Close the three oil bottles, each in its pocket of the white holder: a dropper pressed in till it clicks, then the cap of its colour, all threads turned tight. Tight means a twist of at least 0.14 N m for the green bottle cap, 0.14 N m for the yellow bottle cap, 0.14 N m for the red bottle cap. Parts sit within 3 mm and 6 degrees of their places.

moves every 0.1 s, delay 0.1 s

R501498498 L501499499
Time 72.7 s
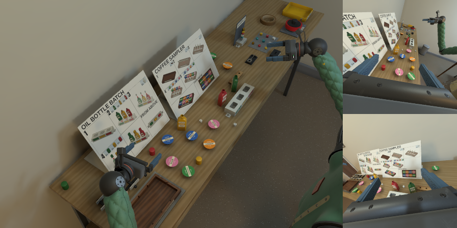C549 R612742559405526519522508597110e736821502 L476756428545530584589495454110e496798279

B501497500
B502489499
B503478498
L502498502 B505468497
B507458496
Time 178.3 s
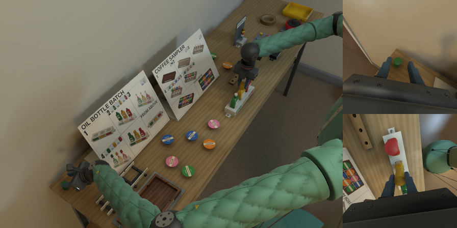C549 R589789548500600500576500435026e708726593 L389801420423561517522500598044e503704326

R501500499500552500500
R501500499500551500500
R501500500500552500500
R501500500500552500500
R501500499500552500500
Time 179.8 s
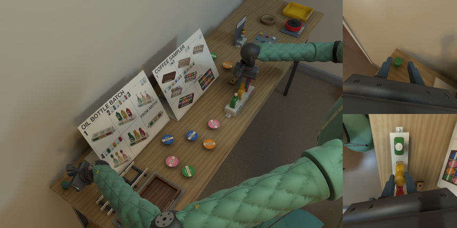C549 R589789548500600500412500547026e712754574 L388801420423561517522500598044e503704326

R501500499501529500510
R501500500500517500500
hold
R501499500
hold
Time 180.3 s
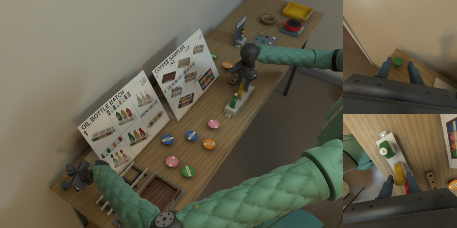C549 R589789548500600500435500576036e712762567 L388801420423561517522500598044e503704326

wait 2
R501499500500478500500
R501499500500457500500
R501498501500449501500
R502499500500449501500e495473523
R502498500500448500500
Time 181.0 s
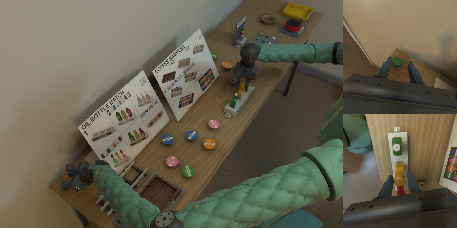C549 R589789548500600500406500535036e712754574 L388801420423561517522500598044e503704326

R501498500500448500500
R501498500499449500500
R501499499499448500500
R501499500500448500500
R501499500500449500500
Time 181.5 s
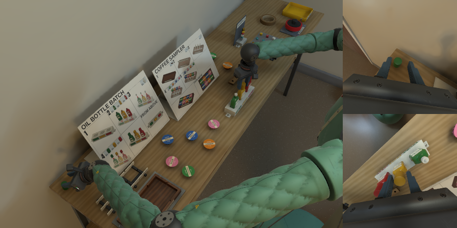C549 R589789548500600500419500442036e711741584 L388801420423561517522500598044e503704326

R502498500500448500500
R501499499500448500500
R501499500500449500500
R501498500500449500500
R501498500500449500500
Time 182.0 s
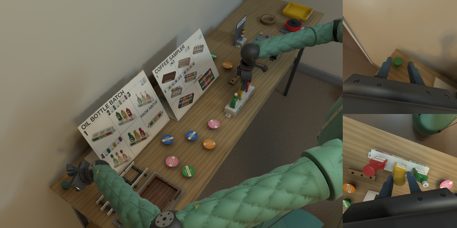C549 R589789548500600501493501400036e709732589 L389801420423561517522500598044e503704326

R501499500500449500500
R501499500500449500500
R501499499500448500500
R501498499500448500500
R501498500500449500500
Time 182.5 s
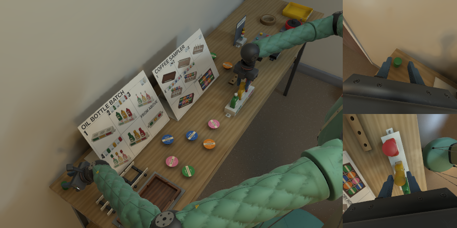C549 R589789548500600500584500446036e708725593 L389801420423561517522500598044e503704326

R501498500500449500500
R501499500500448500500
R501499499500449500500
R501498499500450500500
R501498499500449500500
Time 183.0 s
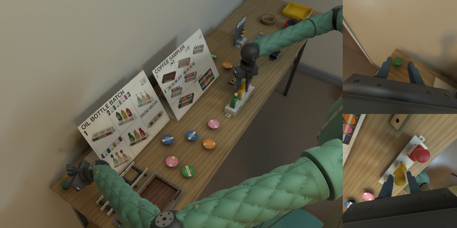C549 R589789548500600500595500530036e706719596 L389801420423561517522500598044e503704326

R501499500500448500500
R501499500500449500500
R502499500500451500500
R501498500500458500500
R501498499500470500500
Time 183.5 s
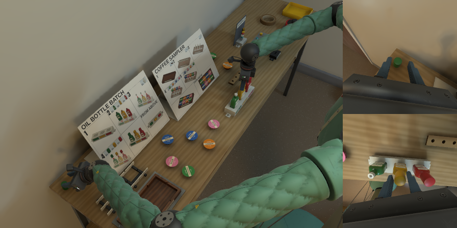C549 R589789548500600500529500596036e705715598 L389801420423561517522500598044e503704326

R501499499500483500500
hold
hold
R501499500500500500464
hold
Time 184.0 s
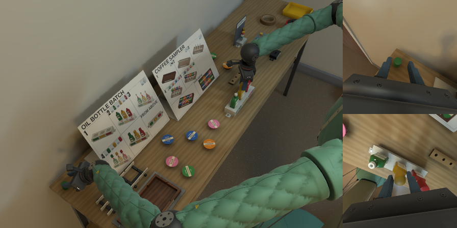C549 R590789548500600500492500600036e704714598 L389801420423561517522500598044e503704326

hold
hold
hold
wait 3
R501499499500522501500
R501499499500544501500e496507498
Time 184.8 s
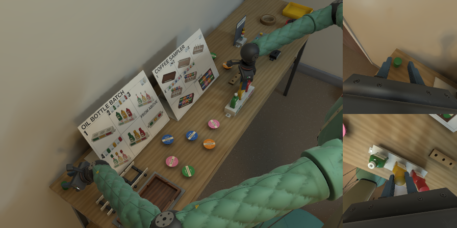C549 R590789548500600500495500600027e704714598 L389801420423561517522500598044e503704326

R500499499500552500500
R500499500500550500500
R501499500500551501500
R501499500500552501500
R501499500501551500500
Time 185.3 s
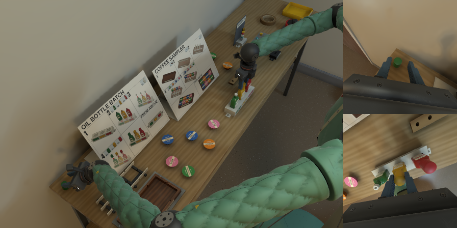C549 R590789548500600500579500561027e705717597 L388801420423561517522500598044e503704326

R501499500501551500500
R501499500500551501500
R501499499500551500500
R500499499500552500500
R500499499501552500500
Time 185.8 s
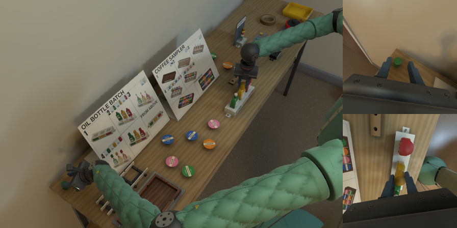C549 R590789548500600500595500469027e707722594 L389801420423561517522500598044e503704326

R501499500501552500500
R501499500500552500500
R501499500500552500500
R501499500500552500500
R501499499500551500500
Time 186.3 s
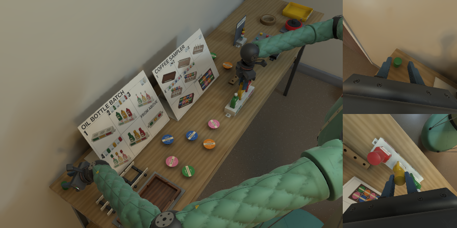C549 R589789548500600500528500404027e709729591 L389801420423561517522500598044e503704326

R501499499500551500500e497515492
R501499499500551500500
R501499499500552500500
R502499500500551500500
R502499500500552500500
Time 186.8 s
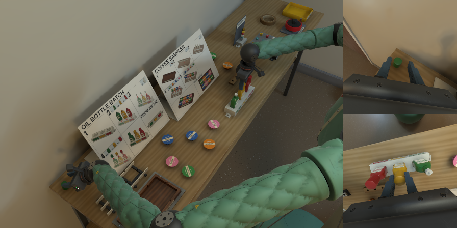C549 R589789548500600500437500423027e710737586 L389801420423561517522500598044e503704326

R501499499500552500500
R501499499500551500500
R501499499500551500500
R501499499500551500500
R501499499500552500500
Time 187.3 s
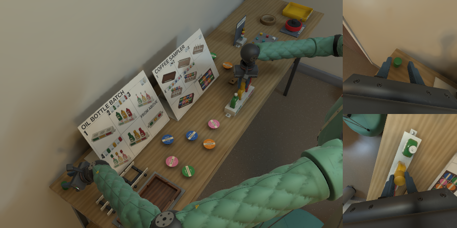C549 R589790548500600500400500510027e712748579 L389801420423561517522500598044e503704326

R501499499500549500500e494526480
R501499500500542500500
R501499500500530500510
R501499499500516500500
hold
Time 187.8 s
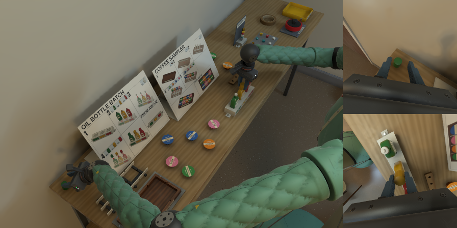C549 R589790548500600500431500573027e712760569 L388801420423561517522500598044e503704326

R501499500500501500500
hold
hold
hold
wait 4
R501499501500477500500
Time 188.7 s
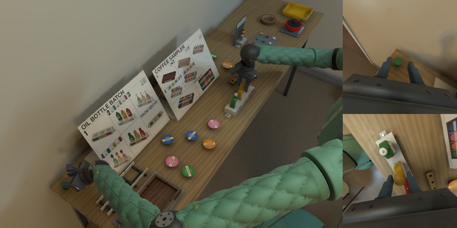C549 R589790548500600501435500576037e712761568 L388801420423561517522500598044e503704326

R501499501500454500500
R501498501500445500500
R502499500499444500500
R502499500499445500500
R502498500499445500500
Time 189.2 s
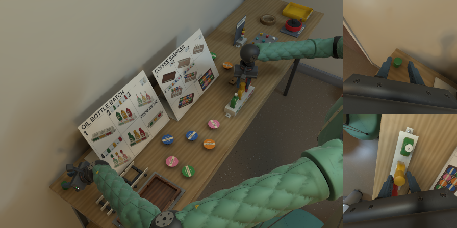C549 R589790548500600501400500500037e712750577 L388801420423561517522500598044e503704326

R501498500500446500500
R501498500500444500500
R501499500499444500500
R501499500499445500500
R501499499500445500500
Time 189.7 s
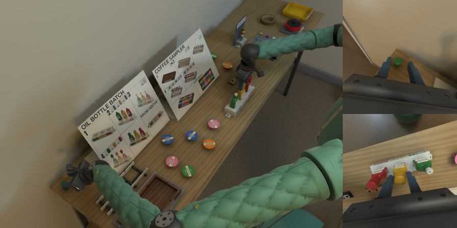C549 R590790548500600500441500419037e710737586 L389801420423561517522500598044e503704326

R501498500500446500500
R501498500500446500500
R501499499500445500500
R501499500500446500500
R501498500500446500500
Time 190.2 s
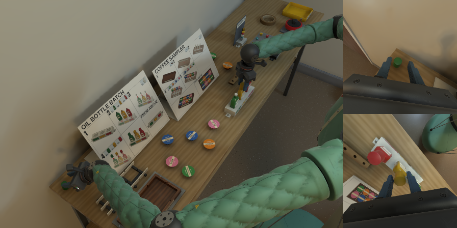C549 R589790548500600500549500413037e709729591 L389801420423561517522500598044e503704326

R501498499500445500500
R501499499500445500500
R501499500500444500500
R501499500500445500500
R501498500500446500500
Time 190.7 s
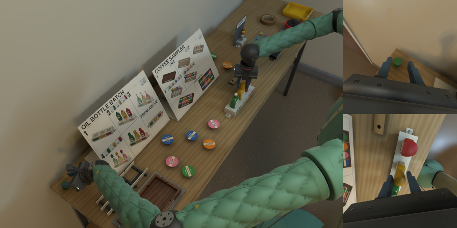C549 R589790548500600500600500498037e707722594 L389801420423561517522500598044e503704326

R501498500500446500500
R501499499500445500500
R501499499500447500500
R501499500500457500500
R501498500500469500500
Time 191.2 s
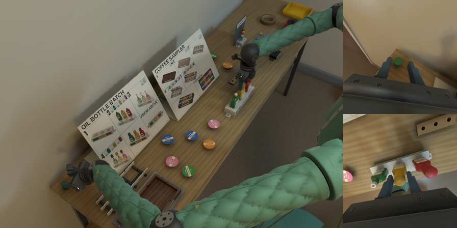C549 R589790548500600500562500578037e705717597 L389801420423561517522500598044e503704326

R501498500500483500500
hold
hold
R501499499500500500464
hold
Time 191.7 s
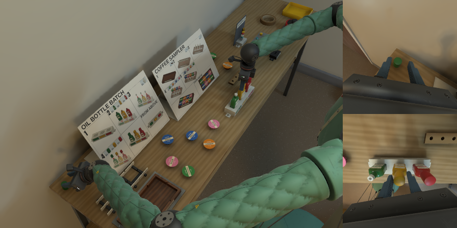C549 R589790548500600500536500593037e705715597 L389801420423561517522500598044e503704326

hold
R501499500
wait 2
R501499500500522500500e495504499
R501499500500545500500
R501499500500552500500
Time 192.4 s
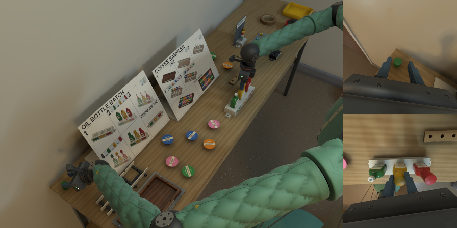C549 R589790548500600500540500591027e705716597 L389801420423561517522500598044e503704326

R501499500500551500500
R501499499500552500500
R501499499501553500500
R501499500501553500500
R501499500500554501500
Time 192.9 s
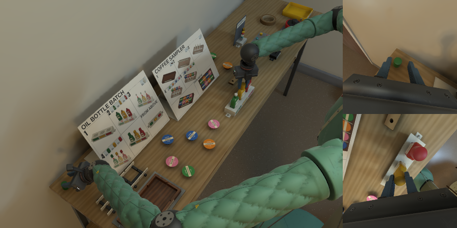C549 R590790548500600500600500509027e706721595 L389801420423561517522500598044e503704326

R500499500500553501500
R500499499501553500500
R501499500501552500500e496513495
R501499500500553501500
R501499500500552501500
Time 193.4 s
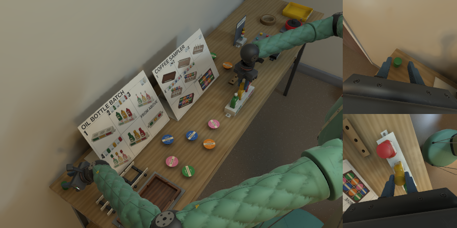C549 R590790548500600500560500420027e708727592 L389801420423561517522500598044e503704326

R501499500501552500500
R501499500501554500500
R501499500500552500500
R501499500500553500500
R501499499501552500500
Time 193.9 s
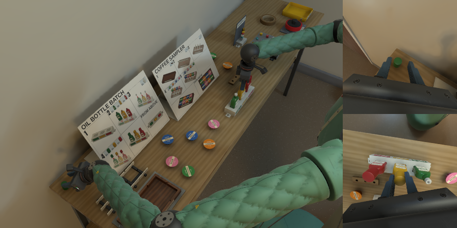C549 R590790548500600500475500403027e710734588 L389801420423561517522500598044e503704326

R501499499501552500500
R501499500500553500500
R501499500500553500500
R501499500500552500500
R501499500501552500500e496524483
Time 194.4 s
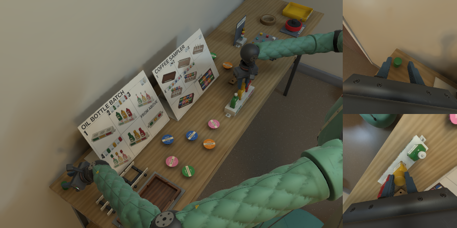C549 R590790548500600500403500478027e712745581 L389801420423561517522500598044e503704326

R501499500501551500500
R501499500500544500500
R501500499500532501500
R501500500500518500500
R501500500500507500500
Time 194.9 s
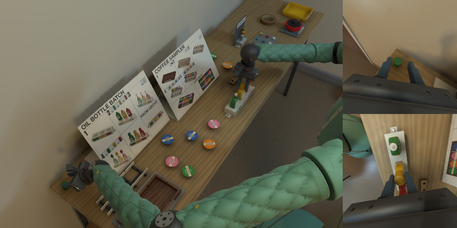C549 R590790548500600500417500556027e713756572 L389801420423561517522500598044e503704326

hold
hold
hold
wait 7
R501499500500496500500 L496508500
R501499500500491500500 L491519501
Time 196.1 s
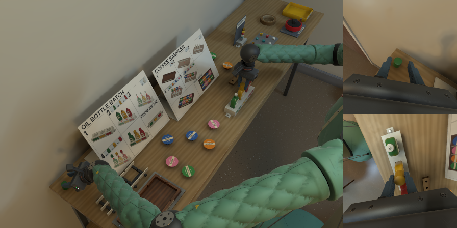C549 R590790548500600500420500559027e712757571 L388801420423561517522500598044e503704327

R501499500500493500500 L489523502500499500500
R501499500 L490520500
L494512500
R501499499500500501518 L498505500500500501460
L501500500500500500460
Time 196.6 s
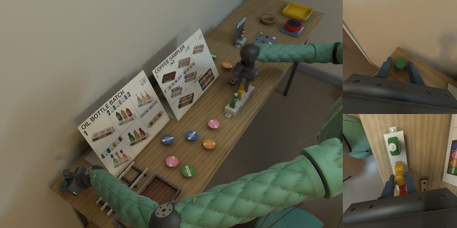C549 R589790548500600500415500553027e712756572 L383811421423561517521500598044e503710335

L502499499500500500460
L501498499500500500460
hold
hold
R501497500 L501497500
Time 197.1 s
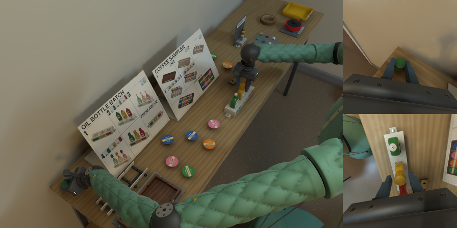C549 R590790548500600500415500553045e712756572 L383812421423561517521500598026e503711335

R501488500 L501488500
R502478501500499500500e490492509 L503476500500501500500
R505472507500497500500e494474522 L508462500500504500500
R510471516500495500500e501466526 L516454503500506500500
R516475527500495500500e511468520 L531456505500507500500
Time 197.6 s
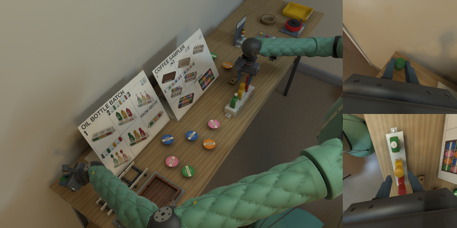C549 R590783549500600500414500551045e712750577 L384803421423561518523500597026e502705330

R520480535500496500500 L546462507500507500500
R522485539500496500500 L555475509501507500500
R522488540500496500500 L559487510501507500500
R520489539500496500500 L562494511500507500500
R518490534500497500500 L561497512500506500500e506500487
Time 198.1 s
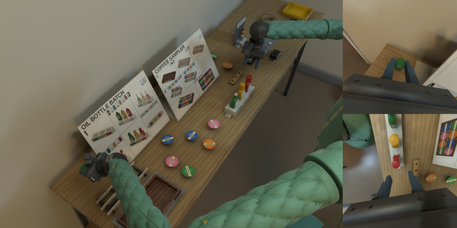C549 R601772570500600500410500543045e725730586 L411786426426561529536500593026e507695311

R514492526500497500500 L562499514500506500500e505501490
R509495516 L561498516500506499500e504503493
R506497508 L562498519500506499500e502505498
L560496524500506500500e499506504
L557497527500506500500e497509510
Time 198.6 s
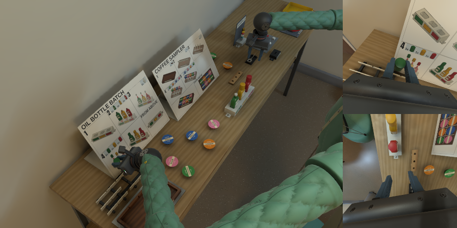C549 R606770581500600500408500540045e733719589 L444785435430561537546500589026e511696304

L555498530500506500500e495510515
L554497532501506500500e493510520
L553497532500506500500
L554497533500506500500
L553496533500506500500
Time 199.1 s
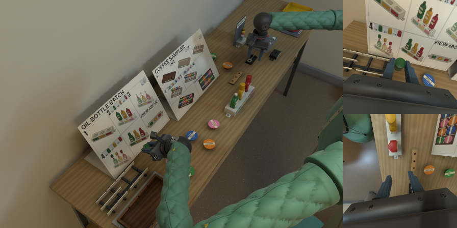C549 R606770581500600500408500540045e733719589 L474784452434561544556500583026e508700310

L552497533500506500500
L554497534501506500500e491513535
L554497533501506500500
L552496533500506500500
L553496533500506500500
